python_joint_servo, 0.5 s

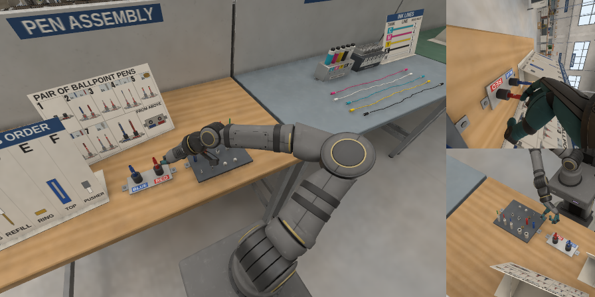R joints 82 56 97 128 -34 24 -82, 465 98 99, 63 7 -77, -7 100 3, 26, tips 13 8 94, 14 57 92, 6 37 62. Torso joints 494. Base. Camera 10 124 615, 60 -29 -74, -44 -90 0
arm.servo_j([1.437, 0.969, 1.688, 2.229, -0.599, 0.414, -1.427])
arm.gripper.move(0.026)
arm.move_thumb(0.013, 0.008, 0.094)
arm.move_index(0.014, 0.057, 0.092)
arm.move_middle(0.006, 0.037, 0.062)
torso.move(0.494)
base.move(0.000, 0.000, 0.000)

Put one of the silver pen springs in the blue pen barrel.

arm.servo_j([1.725, 1.250, 1.647, 2.396, -0.734, 0.453, -1.739])
arm.gripper.move(0.008)
arm.move_thumb(0.015, 0.023, 0.091)
arm.move_index(0.015, 0.053, 0.092)
arm.move_middle(0.006, 0.037, 0.061)
